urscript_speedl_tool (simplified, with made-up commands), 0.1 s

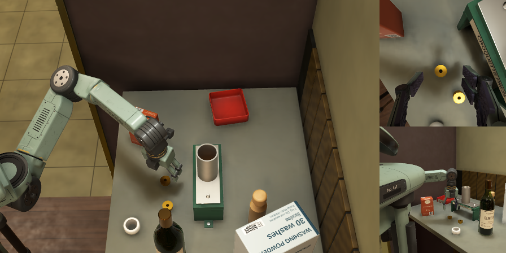R -135 1354 843, 8 99 15, 89 0 -47, 75. Base. Camera 1442, -3 80 60, 100 4 0

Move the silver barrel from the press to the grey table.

speedl(in_tool([0.017, 0.057, -0.121, -0.06, 0.48, 0.39]), a=5)
rq_move(83)
set_base([0.000, 0.000, 0.00])
